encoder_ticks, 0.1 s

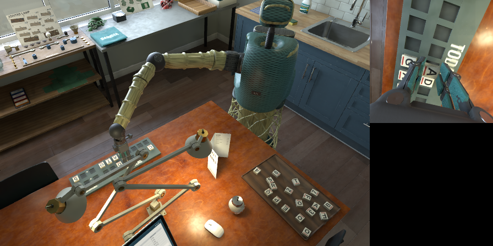R joints 113 48 35 63 -57 -66 31, 863 -621 62, 0 -1 -100, 51 86 -1, 35. Torso joints 571. Base. Camera 1584 134 1301, -64 -30 -71, -40 92 -3
3332,2593,2447,2769,1394,1298,2406,35,571,0,0,2048

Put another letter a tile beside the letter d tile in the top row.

3331,2593,2446,2769,1394,1300,2405,22,571,0,0,2048
